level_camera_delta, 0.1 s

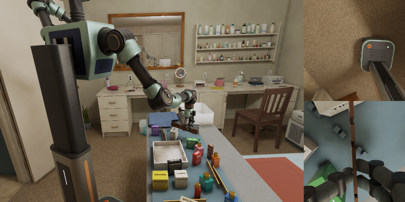R 234 517 1002, 2 100 0, 67 -1 74, 0, tips 0 -7 144, 12 7 146, -12 7 146. L -475 91 1310, 0 100 0, 87 0 -49, 126, tips 0 75 145, 12 -74 147, -12 -74 147. Base. Camera 633, -1 30 95, 100 3 0

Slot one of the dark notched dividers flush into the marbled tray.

R492500487500467499500t500529480i500476486m500476486 L500500500500500500500 B500500500
